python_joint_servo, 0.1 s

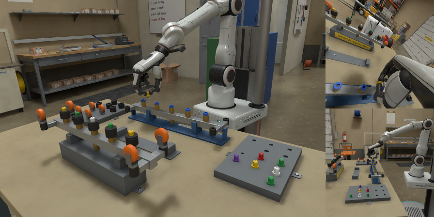R joints -1 -13 126 -25 33 17, 561 -4 123, 6 -1 -100, 98 -21 6, 0, tips 24 50 154, 26 79 156, 10 64 89, -15 60 80, -31 59 73. Torso joints 403. Base. Camera 1085 815 402, -56 -76 -33, -79 61 -5
arm.servo_j([-0.011, -0.233, 2.198, -0.442, 0.579, 0.289])
arm.gripper.move(0.000)
arm.move_thumb(0.024, 0.050, 0.154)
arm.move_index(0.026, 0.079, 0.156)
arm.move_middle(0.010, 0.064, 0.089)
arm.move_ring(-0.015, 0.060, 0.080)
arm.move_little(-0.031, 0.059, 0.073)
torso.move(0.403)
base.move(0.000, 0.000, 0.000)

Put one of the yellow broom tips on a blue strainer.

arm.servo_j([0.066, -0.220, 2.194, -0.365, 0.554, 0.176])
arm.move_thumb(0.025, 0.059, 0.151)
arm.move_index(0.027, 0.071, 0.153)
arm.move_ring(-0.014, 0.060, 0.080)
arm.move_little(-0.030, 0.059, 0.073)
